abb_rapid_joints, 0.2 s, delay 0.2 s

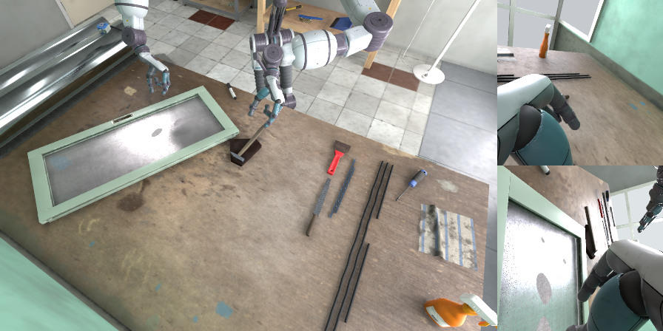R joints 51 122 -93 109 31 34 -11, 293 -728 154, 56 -31 -77, 48 88 -1, 22, tips 21 29 153, 22 88 154, 9 55 93. L joints 95 4 -95 98 -161 78 -30, 693 -334 252, 36 -66 -66, -88 -47 0, 42, tips 21 -15 153, 22 -101 155, 9 -54 92. Torso joints 527. Camera 1395 -576 1018, -54 15 -83, 27 96 0
T_ROB_R: MoveAbsJ [51.0,122.1,-93.4,109.4,30.5,34.0,-10.6], vmax, fine, tool0;
T_ROB_R: g_MoveTo 22.1;
T_ROB_R: Set_thumb [21.3,28.6,153.2];
T_ROB_R: Set_index [22.5,87.6,154.4];
T_ROB_R: Set_middle [8.7,54.6,92.7];
T_ROB_L: MoveAbsJ [94.7,4.3,-95.1,98.1,-160.5,77.7,-30.4], vmax, fine, tool0;
T_ROB_L: g_MoveTo 41.8;
T_ROB_L: Set_thumb [21.1,-15.4,152.9];
T_ROB_L: Set_index [21.5,-100.6,154.7];
T_ROB_L: Set_middle [8.9,-54.5,92.3];
Set_torso [526.5];

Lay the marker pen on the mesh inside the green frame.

T_ROB_R: MoveAbsJ [52.8,122.1,-97.6,119.6,26.5,32.7,-20.4], vmax, fine, tool0;
T_ROB_R: g_MoveTo 23.0;
T_ROB_R: Set_thumb [21.4,28.3,153.2];
T_ROB_R: Set_index [22.4,87.9,154.5];
T_ROB_R: Set_middle [8.6,54.9,92.6];
T_ROB_L: g_MoveTo 42.1;
T_ROB_L: Set_thumb [21.1,-14.9,152.9];
T_ROB_L: Set_index [20.9,-100.9,154.7];
T_ROB_L: Set_middle [8.9,-54.5,92.4];
